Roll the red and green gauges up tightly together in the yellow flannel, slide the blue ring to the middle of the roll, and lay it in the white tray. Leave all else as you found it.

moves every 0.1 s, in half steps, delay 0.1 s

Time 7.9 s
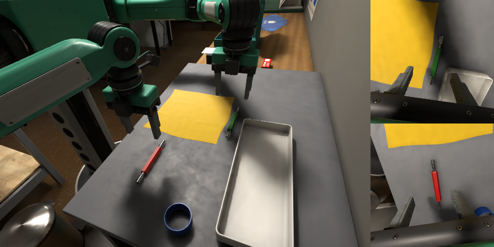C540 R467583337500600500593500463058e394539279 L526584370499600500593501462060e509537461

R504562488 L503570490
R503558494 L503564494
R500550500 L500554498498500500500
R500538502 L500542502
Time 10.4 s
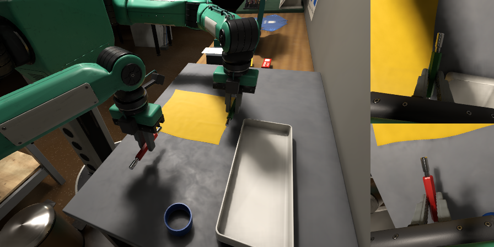C540 R467590336500600500592500461016e393542279 L526592368500600500592500461016e508542460

R488486569 L418470561e514496553
R490496555 L409486567502500500500e512500554
R493500531 L407494565e509506548
L412496560e506508539
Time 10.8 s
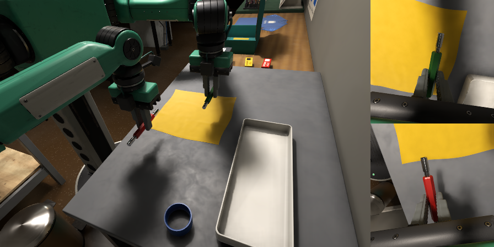C540 R464587351500600500592500461016e402541282 L506585381501600499592499461016e511541475

R498498502 L423494553e505506535
L434496547e502506525
L446496538e501506518
L459498530e500504512
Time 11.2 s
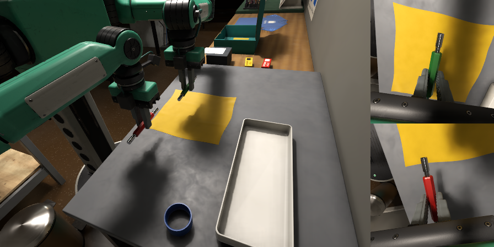C540 R464587351500600500592501461016e402542282 L492584390501600500592499461016e512541480

L477498517
hold
L498498502
hold
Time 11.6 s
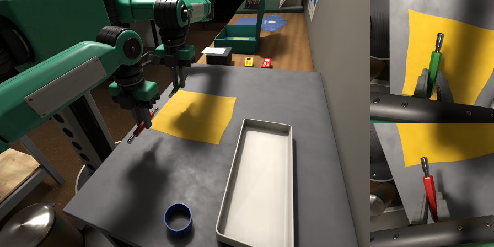C540 R464587351500600500592500461016e402541282 L486584394500600500592500461016e512542482

L498502502
L500518502
L500536502
R500498502 L502552502
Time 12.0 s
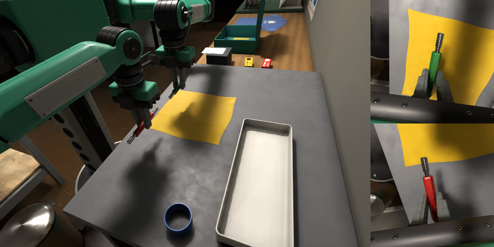C540 R464587351500600500592500461016e402542282 L486587394500600500592500461016e512544483

L502560502
L500554500
L500546502
L500534502
